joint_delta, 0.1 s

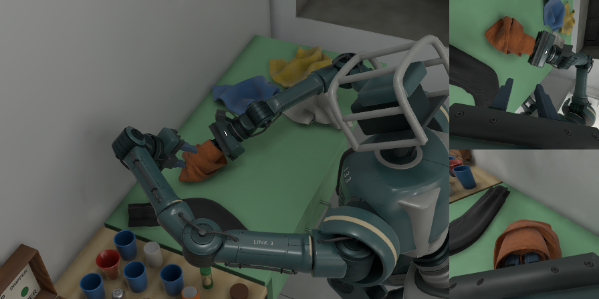R joints 78 41 -86 103 -127 33 -162, 580 -40 829, 62 60 -51, 77 -61 21, 5. L joints 97 27 -80 59 133 -92 3, 538 77 962, -25 -67 -69, -48 -54 69, 40. Torso joints 221. Base. Camera -221 1115 2174, 38 -62 -68, -89 -46 -8

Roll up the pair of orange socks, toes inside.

R500500500500500500500502 L509491494484520478583500
